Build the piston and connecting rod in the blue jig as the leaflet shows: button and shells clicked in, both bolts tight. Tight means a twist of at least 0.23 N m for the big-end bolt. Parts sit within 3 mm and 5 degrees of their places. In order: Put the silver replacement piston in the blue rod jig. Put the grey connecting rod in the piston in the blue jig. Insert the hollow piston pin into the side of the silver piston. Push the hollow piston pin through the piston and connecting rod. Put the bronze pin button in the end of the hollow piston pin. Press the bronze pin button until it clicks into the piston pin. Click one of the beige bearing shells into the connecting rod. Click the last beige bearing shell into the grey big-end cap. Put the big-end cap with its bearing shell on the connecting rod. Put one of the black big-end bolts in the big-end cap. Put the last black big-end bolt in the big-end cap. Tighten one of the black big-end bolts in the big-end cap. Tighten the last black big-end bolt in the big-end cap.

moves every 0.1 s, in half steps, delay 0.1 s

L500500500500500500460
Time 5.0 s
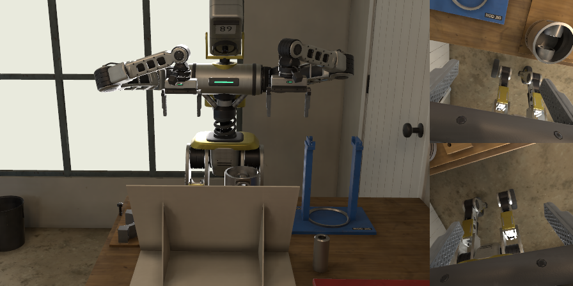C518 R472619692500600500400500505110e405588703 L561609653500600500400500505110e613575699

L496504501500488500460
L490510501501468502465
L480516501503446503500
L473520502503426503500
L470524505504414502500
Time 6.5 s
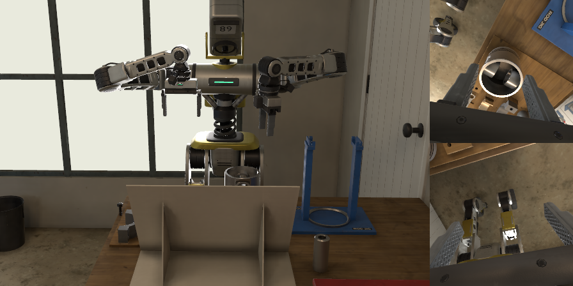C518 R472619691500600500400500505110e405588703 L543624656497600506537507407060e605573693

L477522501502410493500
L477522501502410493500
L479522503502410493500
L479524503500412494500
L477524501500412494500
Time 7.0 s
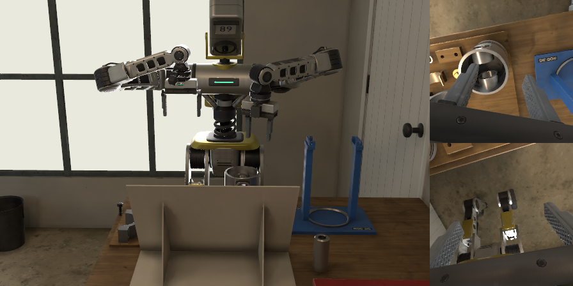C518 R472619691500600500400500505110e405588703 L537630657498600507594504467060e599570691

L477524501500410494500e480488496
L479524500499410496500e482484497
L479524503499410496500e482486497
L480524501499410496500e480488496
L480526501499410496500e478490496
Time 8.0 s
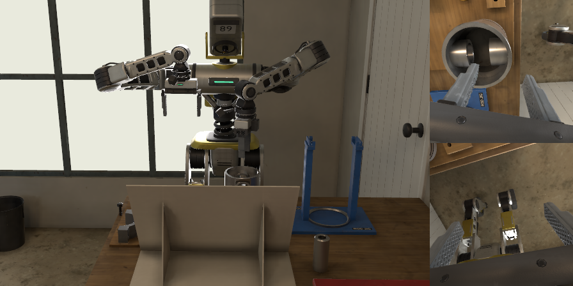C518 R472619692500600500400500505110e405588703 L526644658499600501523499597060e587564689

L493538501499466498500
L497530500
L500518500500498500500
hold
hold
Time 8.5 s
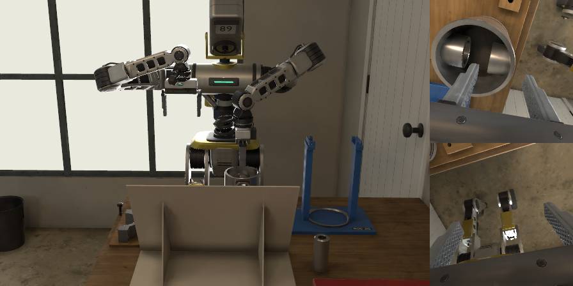C518 R472619692500600500400500505110e405588703 L525652658500600500501500600060e583565687

L500502500
L500510500
L500520500
L499536498
L499548498501500502500
L500552500
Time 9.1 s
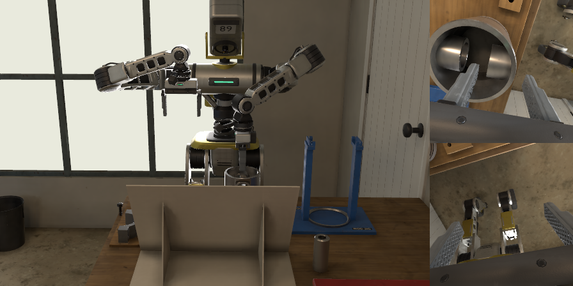C518 R472619692500600500400500505110e405588703 L525656658500600500501500600060e582568686

L498552501
L498552501
L500548500
L502534499
L500520500
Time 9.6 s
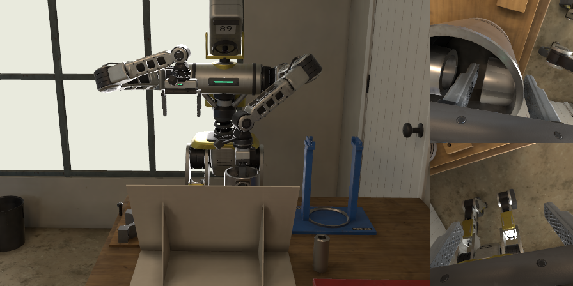C518 R472619692500600500400500505110e405588703 L524670658500600501501499600060e579575682

L500508500
hold
hold
L500500500500500500460
L500500500500500500460
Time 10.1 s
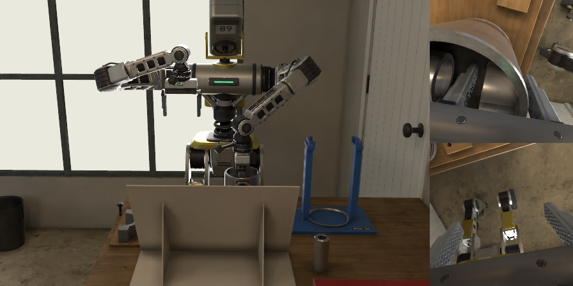C518 R472619692500600500400500505110e405588703 L524673657500600501501499600060e579577682

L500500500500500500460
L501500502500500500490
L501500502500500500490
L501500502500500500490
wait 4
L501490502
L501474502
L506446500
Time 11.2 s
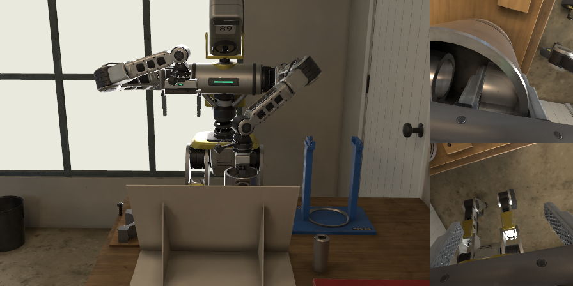C518 R472619691500600500400500505110e405588703 L525673657500600500502500600039e579577682

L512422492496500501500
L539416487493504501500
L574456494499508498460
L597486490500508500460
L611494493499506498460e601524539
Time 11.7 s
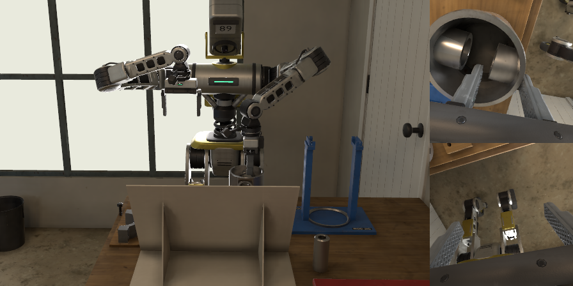C518 R472619692500600500400500505110e405588703 L533659657500600501504500600051e589569687

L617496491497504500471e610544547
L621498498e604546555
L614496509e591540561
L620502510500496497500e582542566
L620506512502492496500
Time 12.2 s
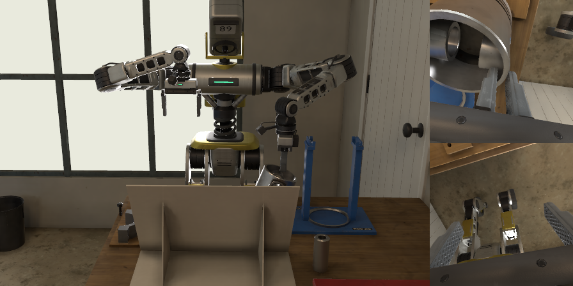C518 R471619692500600500400500505110e404588703 L562657657498600499509501600012e616578700

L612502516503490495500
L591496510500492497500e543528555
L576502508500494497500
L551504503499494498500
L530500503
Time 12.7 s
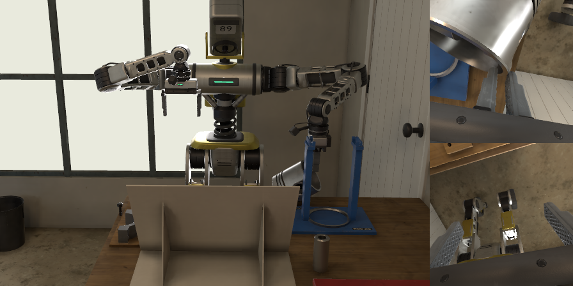C518 R472619691500600500400500505110e405588703 L589659659500600500504500600013e630587716

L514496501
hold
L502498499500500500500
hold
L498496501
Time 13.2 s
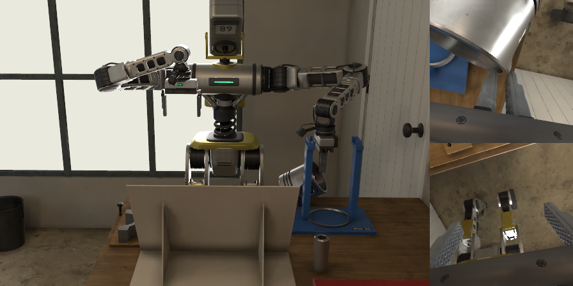C518 R472619691500600500400500505110e405588703 L593659659500600500502500600012e632588718

L495496504497498497500
L491494508495496491500
L485492510492496488500
L482492513492494485500
L481492514491494484500
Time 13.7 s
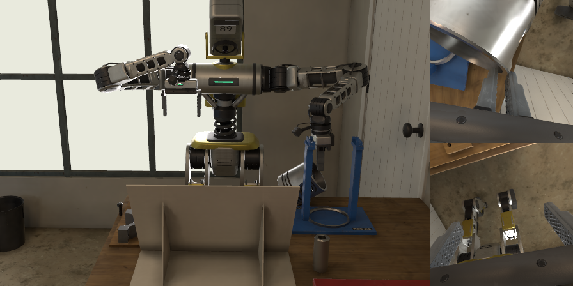C518 R472619691500600500400500505110e405588703 L591658661506600496500504600012e631587718

L481494514491494484500
L481494514492494485500
L481496514492494485500
L479496513491494484500
L481496511493494482500e483500472
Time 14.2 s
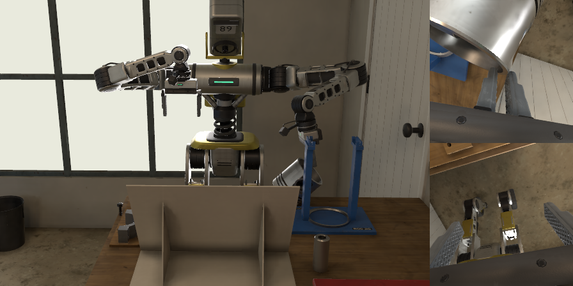C518 R472619692500600500400500505110e405588703 L585656665523597487496514599012e628584713

L485498510494494487500
L491500508496496493500
L497502505499496496500
L500502503
hold
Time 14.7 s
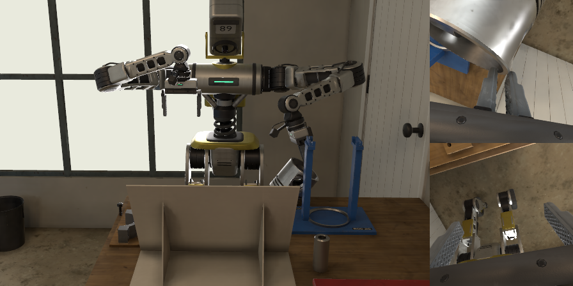C518 R472619692500600500400500505110e405588703 L582655667532593483494520598012e625584709

hold
L495502504503500503500
L488502508504502505500
L481504514504504507500
L475506517504504510500
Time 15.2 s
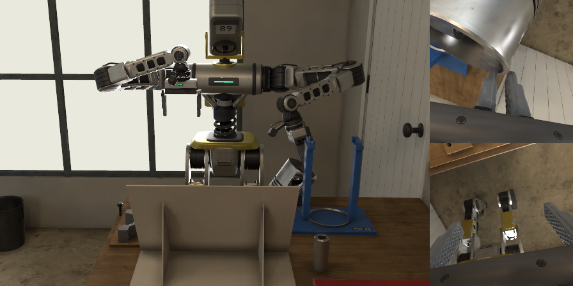C518 R472619692500600500400500505110e405588703 L580655667530594483495519598012e625584709

L472508517505504512500
L472510517506504513500
L472510514506504513500
L470510508506504513500
L474506507504504510500
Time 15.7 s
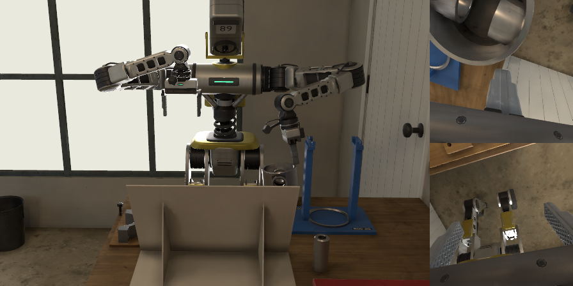C518 R472619691500600500400500505110e405588703 L571657672518597486498515599000e625586708

hold
hold
hold
L500500500500500500500
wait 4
L496488501501502502500
L490476501501506502500
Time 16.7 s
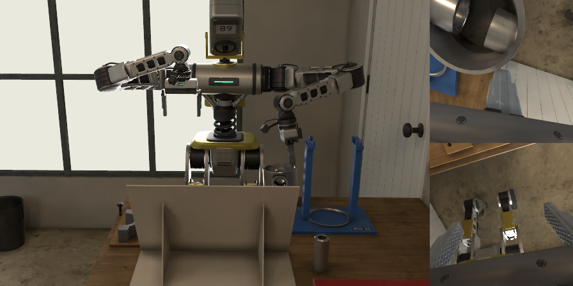C518 R472619692500600500400500505110e405588703 L570658672516598486498515599000e625586708

L469474495504514505500
L450480491509522508500
L450490491511524509500
L461496492507518508500
L479500494503510503500
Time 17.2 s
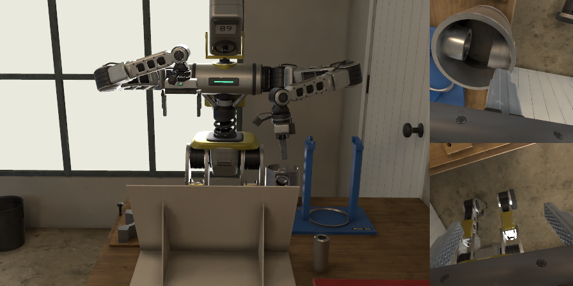C518 R472619691500600500400500505110e405588703 L561652671509599490512509599000e621583704

hold
hold
hold
hold
L503500500500500503540
L504502502500500503540
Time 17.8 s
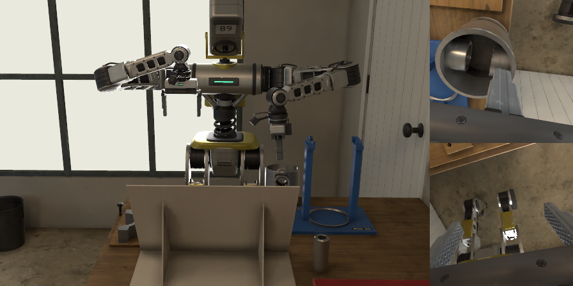C518 R472619692500600500400500505110e405588703 L558652670507599491516508598000e620584703

L506504500500500506540
L507506502500500506526
L507506502500500506500
L507506502500500506500
L508510501500500506500
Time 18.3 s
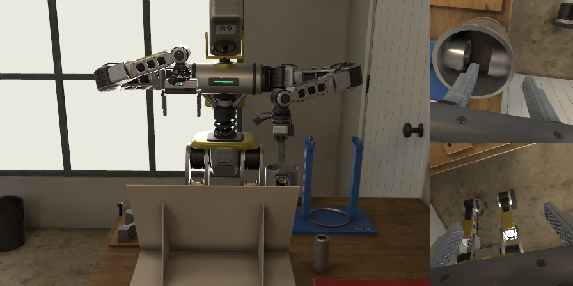C518 R472619692500600500400500505110e405588703 L560654671503600490516509598060e623585705

L507518499500500506500
L503530497
L500542497
L499550496e492512488
L500554494e491512487
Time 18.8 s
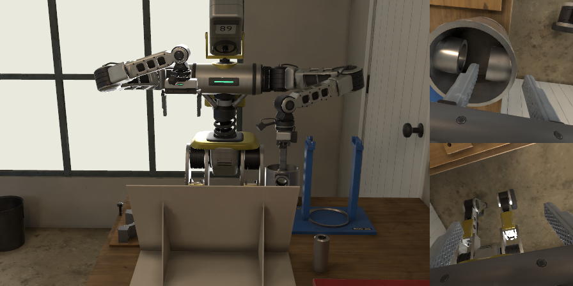C518 R472619692500600500400500505110e405588703 L561662670499600490516510598060e624589706

L499554493
L500550494
L500536497
L500522497
L499510498
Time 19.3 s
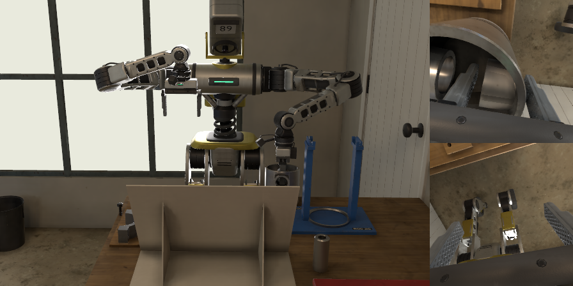C518 R472619691500600500400500505110e405588703 L561674669499600490516510598060e622593703

hold
hold
L500500500500500500460
L502500499500500500460
L500500500500500500460
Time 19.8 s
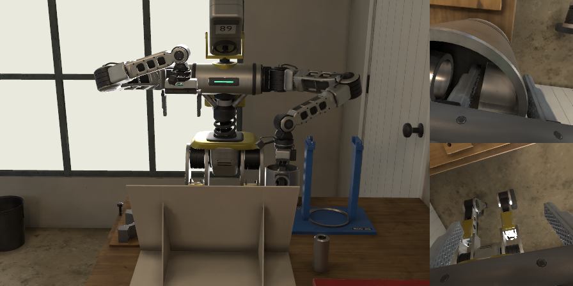C518 R472619692500600500400500505110e405588703 L561675669499600490516510598040e622594703

hold
hold
L501500502
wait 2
L501492502
L503482500
L507462496506496500500
L512444487507494499500
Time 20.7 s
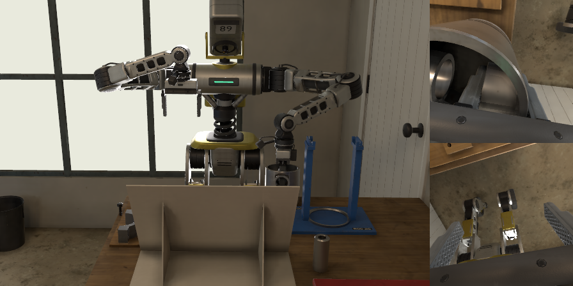C518 R472619691500600500400500505110e405588703 L561675669499600491517509598039e622594704

L521434476503494500500
L536428477503494500500
L555444478503492500500e523484533
L565464477497492500500e526490539
L572478482494490500500e528502542
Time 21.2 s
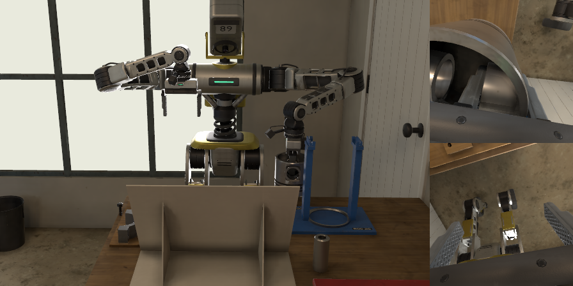C518 R472619691500600500400500505110e405588703 L570662665500600502510498599039e625589708

L572478482494492500500e527506540
L571480484494492500500e523500538
L562482486494492500500e516502531
L543480489e513504524
L526482493494498500500e508502515
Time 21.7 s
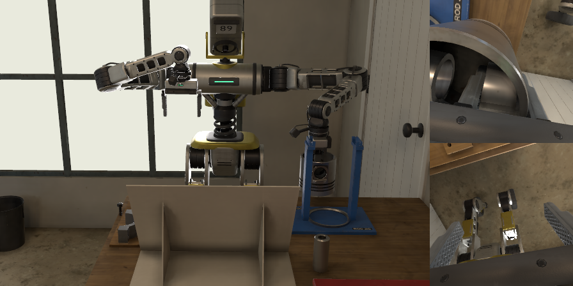C518 R472619691500600500400500505110e405588703 L589660661500600502502498600039e631590717

L511488498e506496513
Le502498506
hold
L499486498493500501500
hold
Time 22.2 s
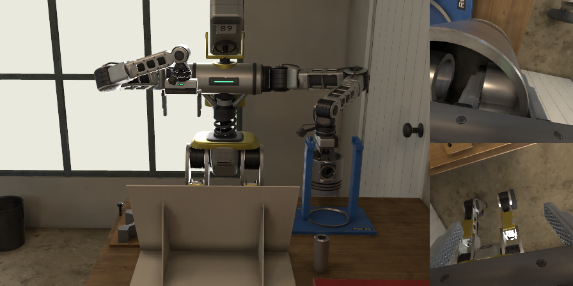C518 R472619691500600500400500505110e405587703 L593659660500600502501498600039e632590718

L499488498492500499500
hold
hold
hold
hold
hold
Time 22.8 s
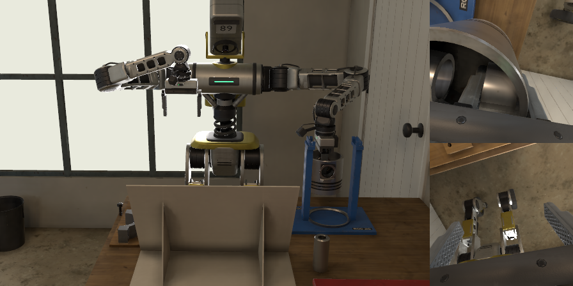C518 R472619691500600500400500505110e405587703 L593659660500600500501500600039e632591719

L499486498
hold
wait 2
L497494481
L496500461
L496506440
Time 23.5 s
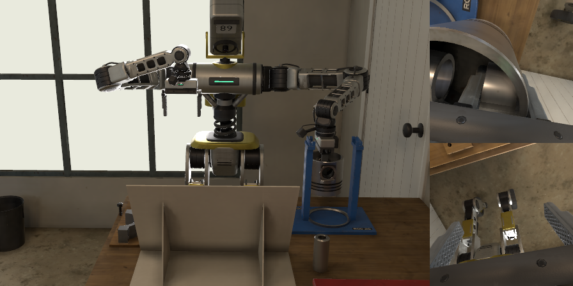C518 R472619691500600500400500505110e405587703 L593660657500600500501500600039e632590718

L496510429492500499500e465498445
L496508429e463498445
L497504433e464506449
Re499500498 L499502438e462508453
Re499500498 L500502442e460508458
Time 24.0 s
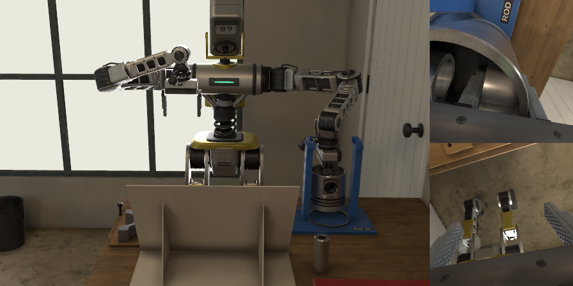C518 R472619691500600500400500505110e405588703 L592665639500600500502500600039e622591704

Re499500498 L500500455e470508468
Re499500498 L500500473e480508480
Re499500498 L501502489e488504489
Re499502498 L500506497e495508494
Re499500498 L502504499e497506497
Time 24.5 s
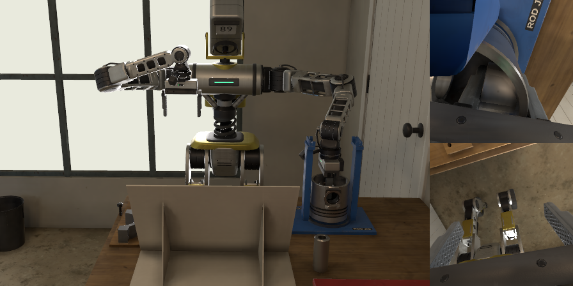C518 R472619691500600500400500505110e405588703 L592670630500600500502500600039e615594696

Re499500498 L500500500e497502497
L498494501e497496500
Le500496500
hold
hold
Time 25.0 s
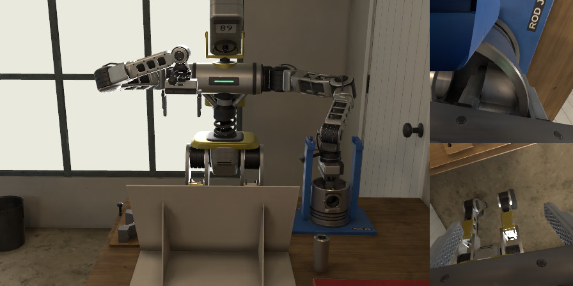C518 R472619691500600500400500505110e405588703 L592672630500600499502501600039e615595696

L499488498
L499498498500500500519
hold
hold
hold
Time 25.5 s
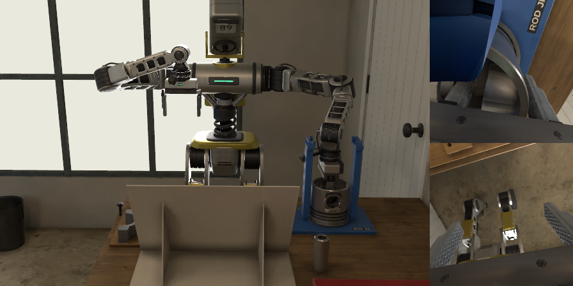C518 R472619692500600500400500505110e405588703 L592671630499600499502501600058e614595695

hold
hold
hold
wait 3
L501502502
hold
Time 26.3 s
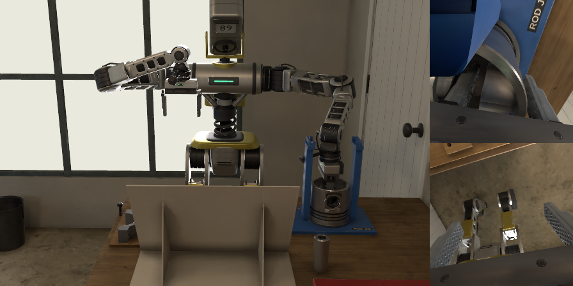C518 R472619692500600500400500505110e405588703 L592672630500600499502501600058e615595696

hold
hold
L500478500
L500450500
L500422500
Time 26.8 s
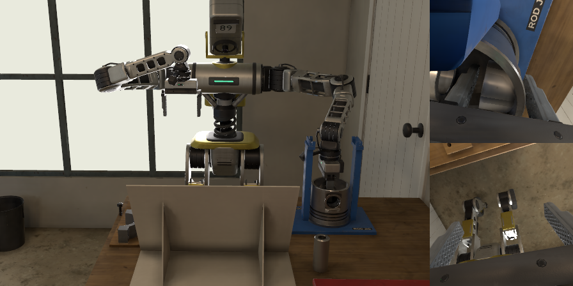C518 R472619691500600500400500505110e405588703 L592669630500600499502501600058e615595696

L500402500
L500394500
L500394500
L501404502
L500416500e491462502
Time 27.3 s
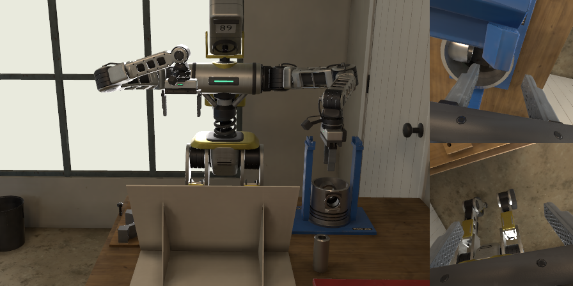C518 R472619692500600500400500505110e405588703 L592642630500600499501501600058e617585699

L500438500
L500462500
L500484500
hold
hold
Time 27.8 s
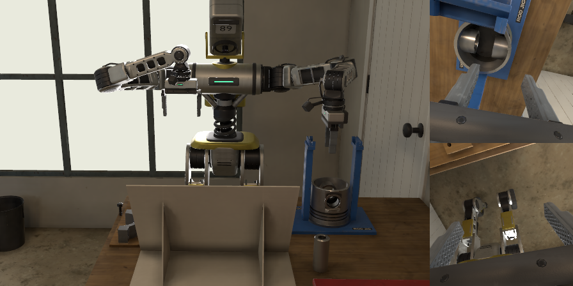C518 R472619692500600500400500505110e405588703 L592630630500600499502501600058e615579699

L500500500
L500498500
R500490500e498486501 L500490500e500490500
R500474500e498470501 L500474500e500474500
R500458500e500458500 L500460500e500460500
R500450500e500454500 L500450500e500454500
R500448500e502452499 L500448500e500452500
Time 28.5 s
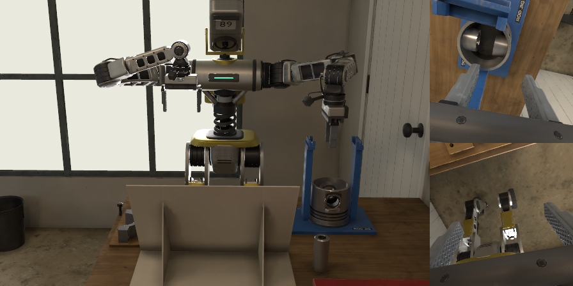C518 R472613691500600500400500505110e405582703 L592625630500600499501501600058e615574699

R500452500e500454500 L500452500e500454500
R500462500e498458501 L500462500e500458500
R500480500e498472501 L500480500e500472500
hold
hold
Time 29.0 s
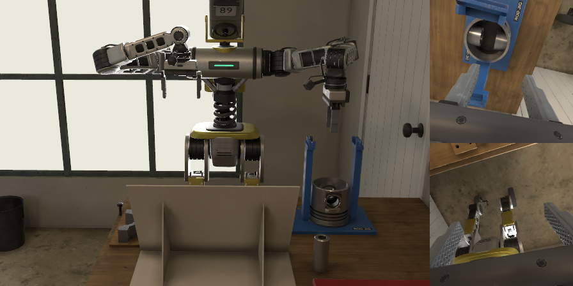C518 R472602692500600500400500505110e405571703 L592614631500600499502501600058e615562699

hold
hold
hold
B500500497
B500500489
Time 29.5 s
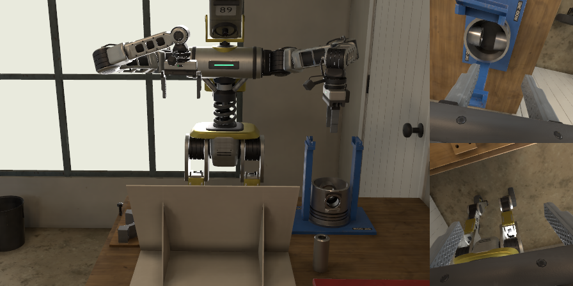C518 R472602692500600500400500505110e405571703 L592614630500600499502501600058e615562699

B500500478
B500500466
L497498500500502500500 B500500454
R498500501 B500500445
L497500500 B500500437
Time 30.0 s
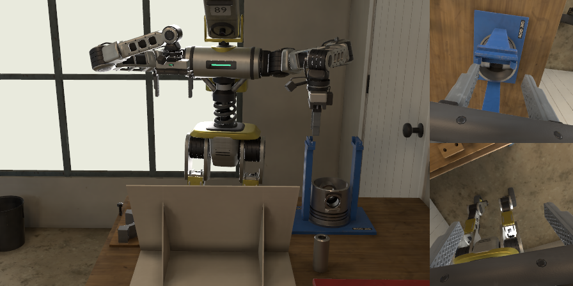C518 R463602697500600500401500517110e399571714 L575614621500600499515501599058e608562689

R498500501 L499500498 B500500431
L499500498 B500500427
B500500424
B500500424
B500500425
